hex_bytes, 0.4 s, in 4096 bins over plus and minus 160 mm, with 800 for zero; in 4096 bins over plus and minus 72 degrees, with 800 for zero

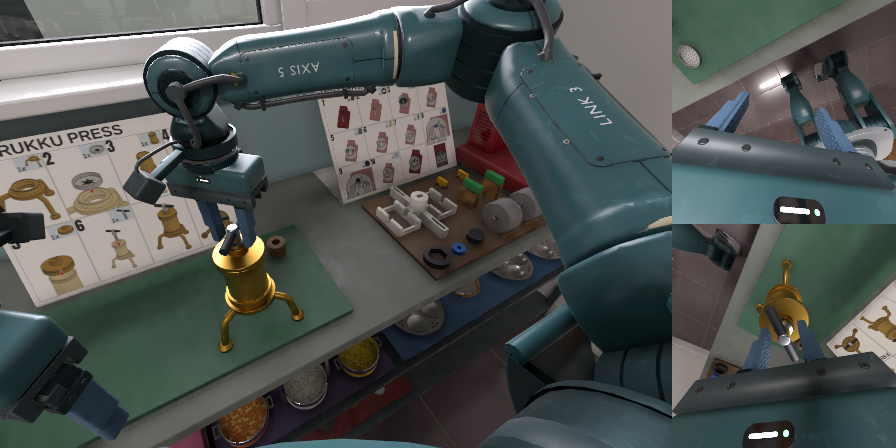R -145 300 323, 0 100 1, -97 0 25, 38. L -234 288 93, 0 100 0, 99 0 -15, 92. Base. Camera 513, 0 66 75, 100 0 0

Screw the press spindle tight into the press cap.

800803761800800800A268008008008008008002A9800800800
